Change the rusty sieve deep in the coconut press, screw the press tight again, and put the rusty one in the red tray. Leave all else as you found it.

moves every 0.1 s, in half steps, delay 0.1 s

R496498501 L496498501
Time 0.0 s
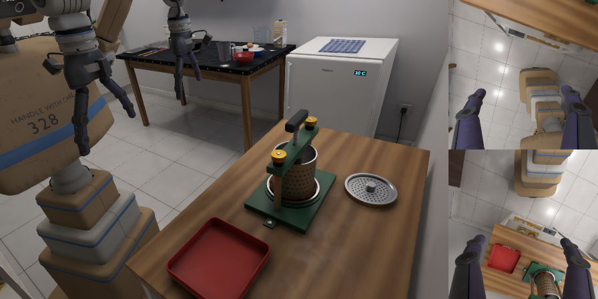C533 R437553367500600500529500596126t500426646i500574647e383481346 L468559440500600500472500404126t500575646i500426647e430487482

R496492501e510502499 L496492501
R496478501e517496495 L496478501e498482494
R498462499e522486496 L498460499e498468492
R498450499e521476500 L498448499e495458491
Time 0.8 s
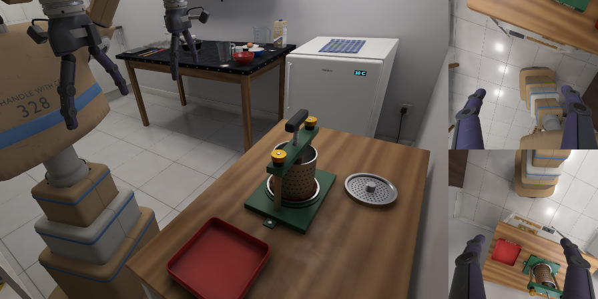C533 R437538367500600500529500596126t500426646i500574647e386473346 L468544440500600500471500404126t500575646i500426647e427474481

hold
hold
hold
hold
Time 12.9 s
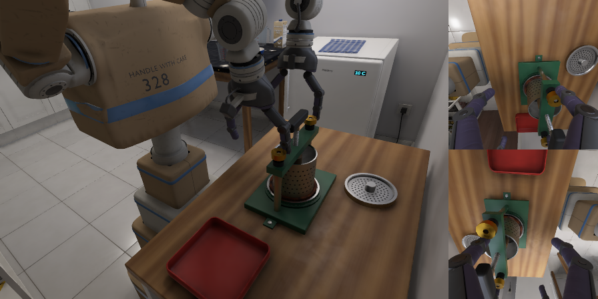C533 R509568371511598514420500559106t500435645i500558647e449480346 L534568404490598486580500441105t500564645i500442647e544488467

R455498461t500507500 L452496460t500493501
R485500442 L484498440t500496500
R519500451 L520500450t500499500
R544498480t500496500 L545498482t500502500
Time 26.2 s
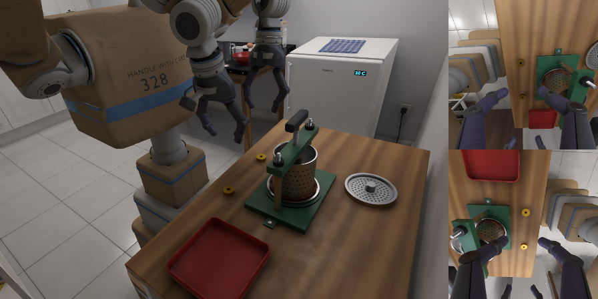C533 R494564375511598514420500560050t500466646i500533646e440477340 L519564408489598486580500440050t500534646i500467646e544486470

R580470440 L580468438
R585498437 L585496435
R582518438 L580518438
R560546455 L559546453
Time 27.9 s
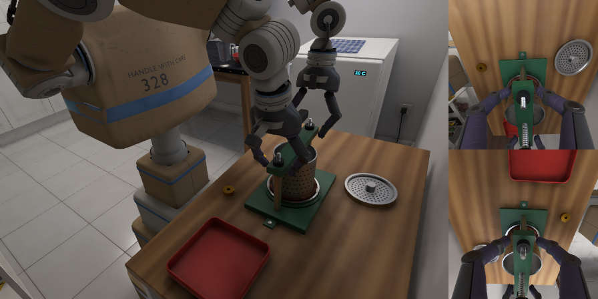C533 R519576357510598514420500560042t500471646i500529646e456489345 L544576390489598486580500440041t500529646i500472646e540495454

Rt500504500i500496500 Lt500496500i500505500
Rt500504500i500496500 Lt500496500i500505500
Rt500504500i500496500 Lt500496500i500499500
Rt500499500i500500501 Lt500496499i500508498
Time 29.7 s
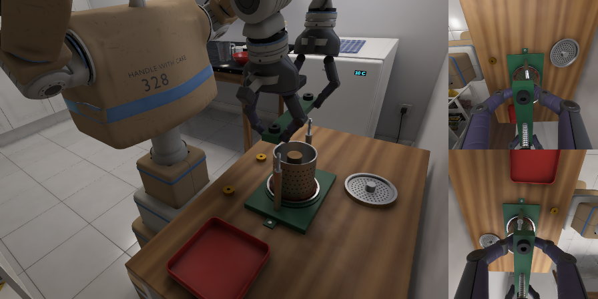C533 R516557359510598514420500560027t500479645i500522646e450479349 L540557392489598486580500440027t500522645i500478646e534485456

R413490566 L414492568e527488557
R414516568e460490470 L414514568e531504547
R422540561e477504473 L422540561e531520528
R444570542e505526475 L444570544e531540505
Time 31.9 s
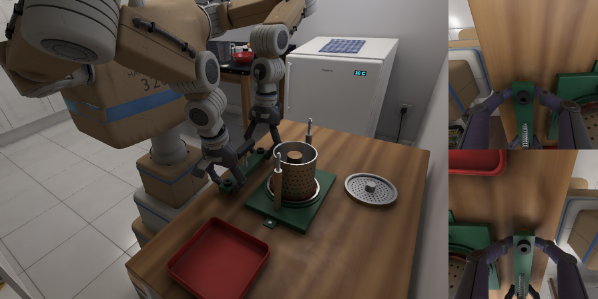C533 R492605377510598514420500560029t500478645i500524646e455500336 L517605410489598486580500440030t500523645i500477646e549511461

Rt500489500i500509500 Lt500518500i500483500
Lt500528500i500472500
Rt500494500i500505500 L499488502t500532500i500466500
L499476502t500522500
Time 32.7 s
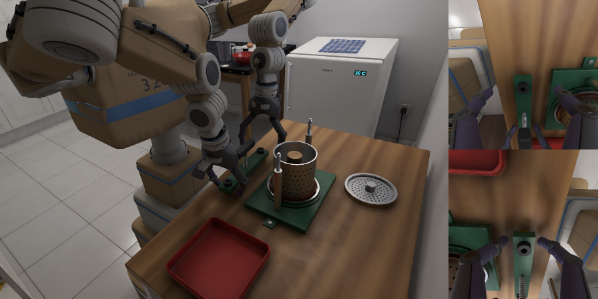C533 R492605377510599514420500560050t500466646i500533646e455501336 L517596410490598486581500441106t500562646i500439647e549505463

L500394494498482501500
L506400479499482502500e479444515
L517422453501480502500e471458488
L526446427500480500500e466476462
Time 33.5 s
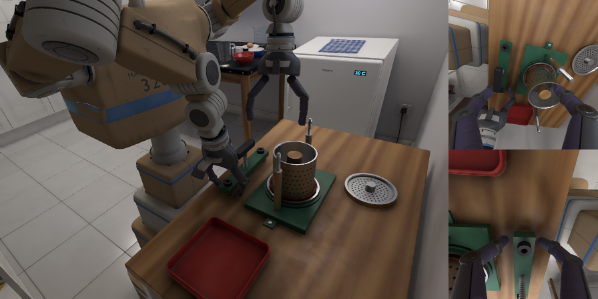C533 R492605377510599514420500560050t500466646i500533646e455501336 L525568390492598482594501465107t500562646i500439647e538490457

L527544429
L519564452
L508564479
L503554495
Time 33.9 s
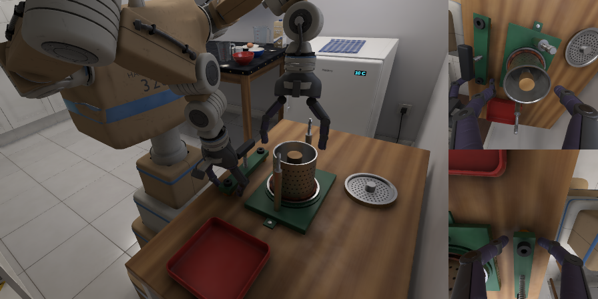C533 R492605377510598514420500560050t500466646i500533646e456501336 L531576375492598481595501468107t500562646i500439647e530497443

L501530502
hold
hold
hold
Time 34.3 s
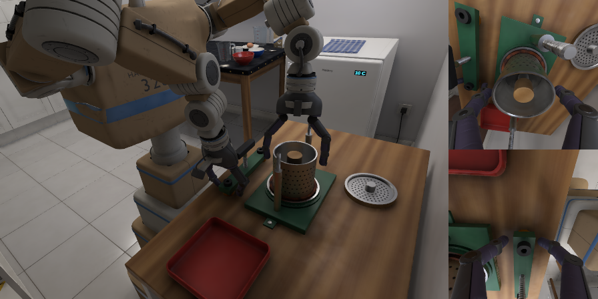C533 R492605377510598514420500560050t500466646i500533646e455501336 L531583374493598481595500468107t500562646i500439647e531502442

L499498504t500494500i500505500
L502498506
Li500505500
Li500505500
L497498503t500499500i500505500
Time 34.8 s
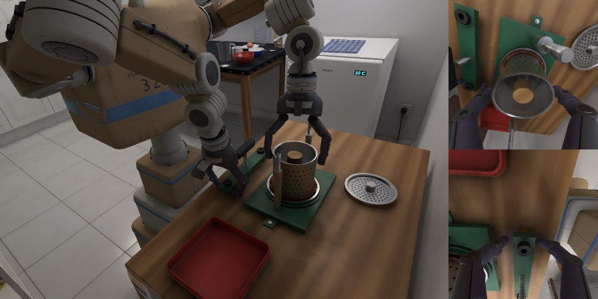C533 R492605377510598514420500560050t500466646i500533646e455501336 L532583374493598481595500468097t500557646i500443647e532502442

Lt500504500i500505500
Lt500497501i500508501
Lt500484501i500525500
Lt500472499i500540495
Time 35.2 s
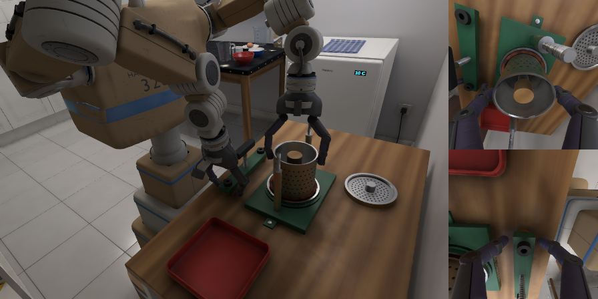C533 R492605377510598514420500560050t500466646i500533646e455501336 L531584374493598481595500468094t500558646i500447647e532502442

Lt500470498i500544493
Lt500468497i500546491
L499498502
hold
L499494502
L499470502
L499440502
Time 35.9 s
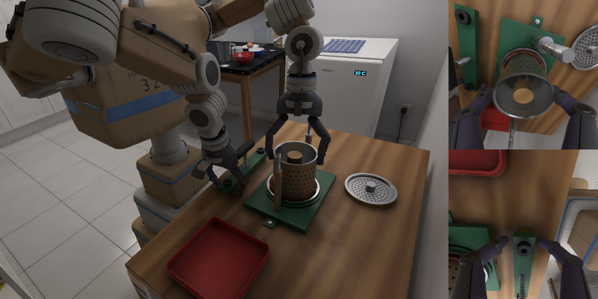C533 R492605377510598514420500560050t500466646i500533646e455501336 L532583374493598481595500468089t500554646i500449647e532502442

L499414502
R497494503 L495396506
R499480502 L484398522
R499462502 L470416540
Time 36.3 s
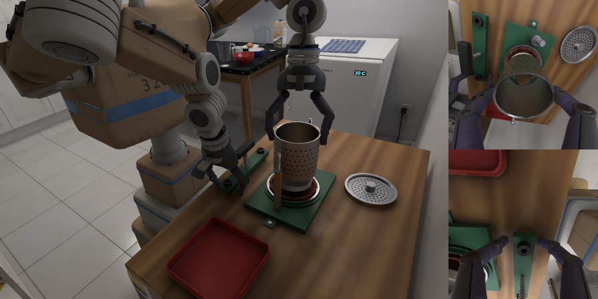C533 R492605377510598514420500560050t500466646i500533646e455501336 L532567374493598480595500468089t500554646i500449647e528493443

R499440502500508500500 L452450562
R499422502502516499500 L441478582e542474565
R499416502501524498500 L448492597e549484573
R501414502501532498500 L465496605e547486580
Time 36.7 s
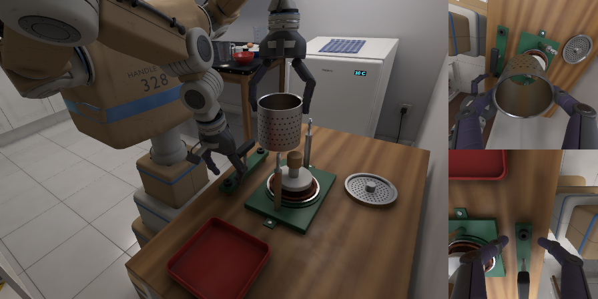C533 R492594377512598514424500564050t500466646i500533646e451493336 L522556385494598480595499468089t500554646i500449647e532484454

R509416502502534499500 L494498606e543486587
R520420498502534499500 L523500604e543494594
R541432498501536498500 L546504603e544508597
R560450497501536498500 L554512597e538518593
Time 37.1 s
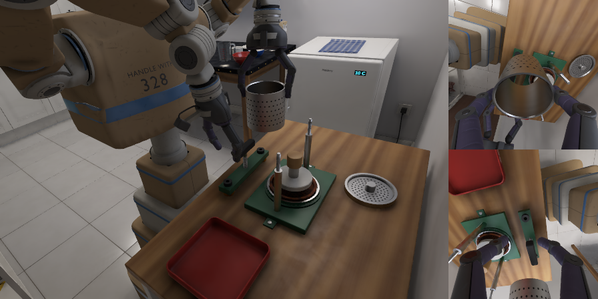C533 R494576377517598512442500581050t500466646i500533646e443483337 L520556407494598480595499468089t500554646i500449647e542481473

R572470495501534498500 L549538581e535532575
R579486493501534496500 L540566563e535544554
R581496492501532496500 L522588537
R583504490501528496500 L507600515
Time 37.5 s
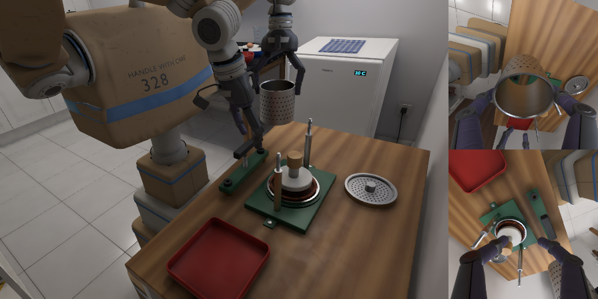C533 R509569376521598508465500594050t500466646i500533646e449482344 L531564425493598480595500468089t500554646i500449647e549488491

R583522490501516496500 L499596502
R579544491 L496588501
R553568495e548552529 L496562501
R524582497 L496536501
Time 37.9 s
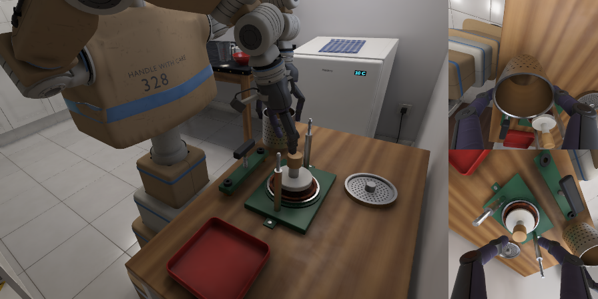C533 R528574374523597506478499597050t500466646i500533646e460489352 L532586427493598481595501468089t500554646i500449647e555501488

R506578498 L496514499
R498564499
R496532499
R496510499
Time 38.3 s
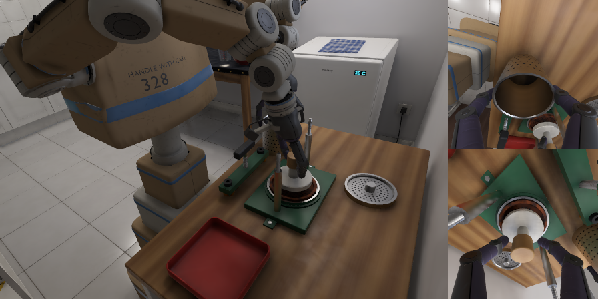C533 R531590373523597506477500597050t500466646i500533646e466499353 L532590427493598480595500467089t500554646i500449647e556504487

hold
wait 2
R498496501
Rt500505500i500496501 L496504501t500484500i500524499
R496498499 Lt500501500i500500501
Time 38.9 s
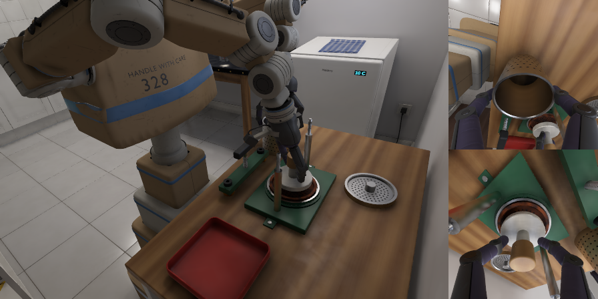C533 R531591373524597506477500597050t500466646i500533646e466500353 L532590427493598480595500467089t500554646i500448647e556504487

Rt500505500i500495500 Lt500502500i500498500
Rt500506500i500494500 Lt500504500i500496500
Rt500506500i500494500 L498496501t500508500i500492500
Rt500506500i500495500 L496486501t500507500i500491500
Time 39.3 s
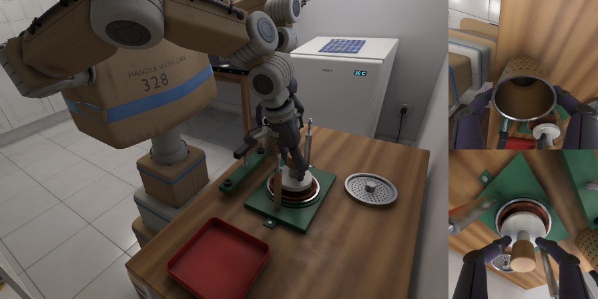C533 R531592373524597506477500597039t500473646i500528647e466500353 L532591427493598481595500468095t500557646i500446647e556504487

Rt500506500i500494500 L496468501t500503500i500495500
Rt500506500i500494500 L498448499
Rt500506500i500494500 L498438499e486460510
Rt500501500i500494500 L496440499t500499500
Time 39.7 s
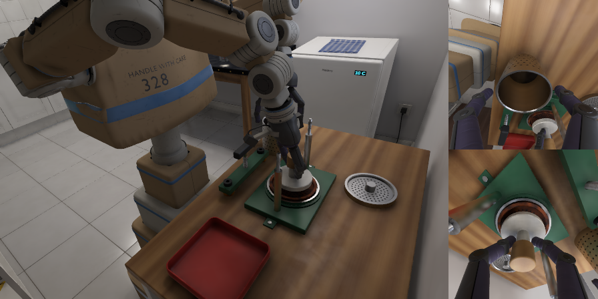C533 R531591373524597506477500597024t500480646i500521647e466500353 L532585427493598480595500468107t500563646i500439647e555501488

Rt500502499i500498499 L496456501
Rt500513495i500482493 L498478501
Rt500524488i500468483
R498498499t500530484i500459475
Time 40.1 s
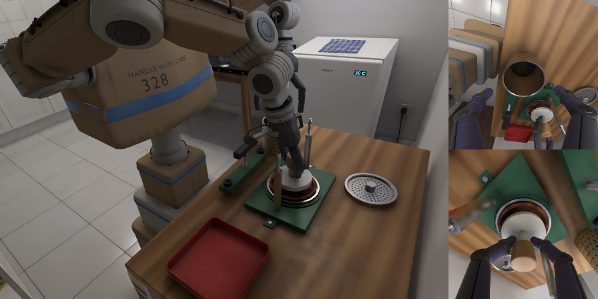C533 R531592373524597506477500597020t500482646i500518647e466500353 L532576427493598480595500468106t500562646i500439647e553495490

L496498499
hold
hold
Ri500459475
R498482501
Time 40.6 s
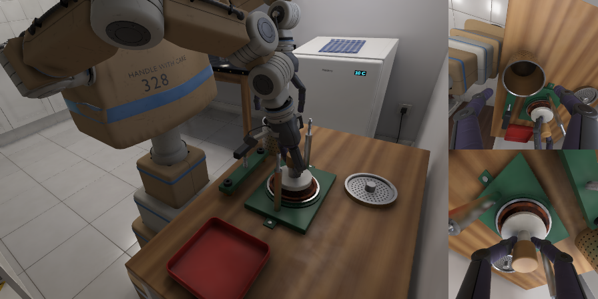C533 R531592373524597506477500597017t500484645i500518646e466500353 L532576427493598481595500468106t500562646i500439647e553495490

R498456501
R496428499
R496402499
R496390499
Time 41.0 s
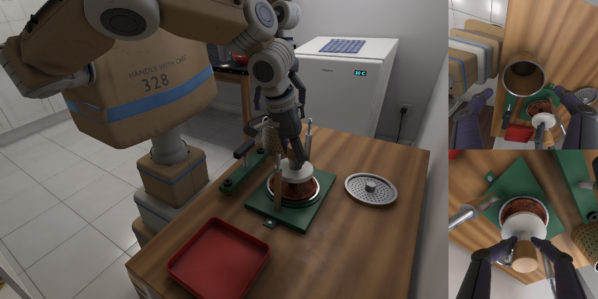C533 R531584373524597506477500597017t500484645i500518646e464495353 L532576427493598481595500468106t500562646i500439647e553495490

R496386495
R494396475
R492414446
R488440420
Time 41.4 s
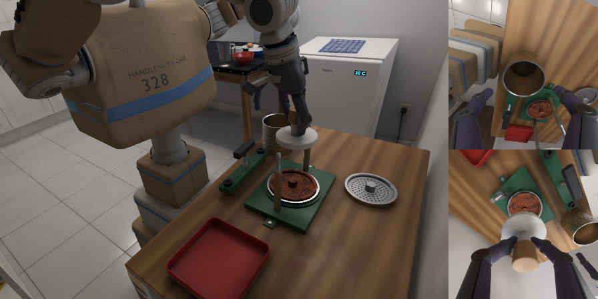C533 R531561371524597506477500597017t500484645i500518646e458484356 L532576427493598481595500468106t500562646i500439647e553495490

R485470402501502502500
R487488393498504501500e491502478
R486496389498504501500e493508477
R485504394500504500500e503522474
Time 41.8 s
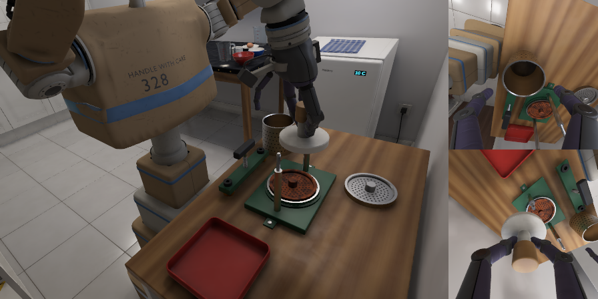C533 R529553351524597506478500598017t500484645i500518646e454481352 L532576427493598481595500468106t500562646i500439647e553495490

R484514392500504500500e512540471
R487538408498504499500e516550468
R491570436498504499500e514558464
R493592462498506501500e512564465
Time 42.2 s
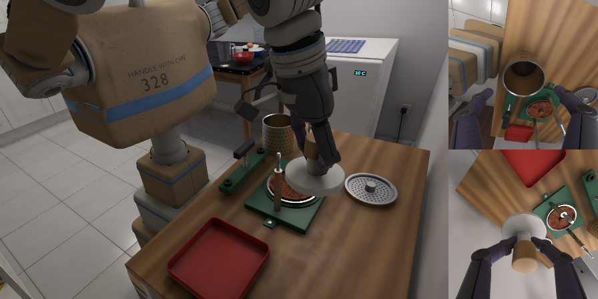C533 R527557329524597505481499598017t500484645i500518646e455488345 L532576427493598481595500468106t500562646i500439647e553495490

R493602485
R496606499500504500500
R497604503499504498500
R495604504499504498500
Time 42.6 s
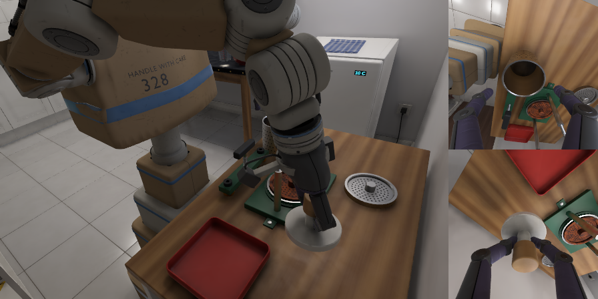C533 R527579323523597504484500599017t500484645i500518646e456500337 L532576427493598481595500468106t500562646i500439647e553495490

R497594503
R497574503
R497548503
R497524503
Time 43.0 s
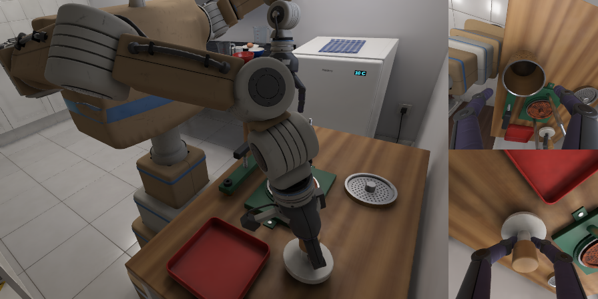C533 R527600323523597504486500599017t500484645i500518646e458513334 L532576427493598481595500468106t500562646i500439647e553495490

hold
R496500501
hold
hold
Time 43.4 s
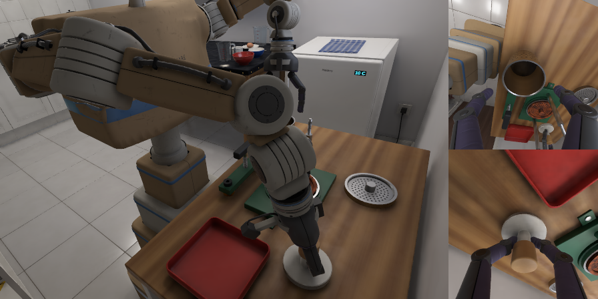C533 R527603323524597504486500599017t500484645i500518646e458515334 L532576427493598481595500468106t500562646i500439647e553495490

hold
hold
L498496499
L499496498
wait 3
R496502501t500514494i500477490 Lt500489500i500510500
Rt500501500i500499500
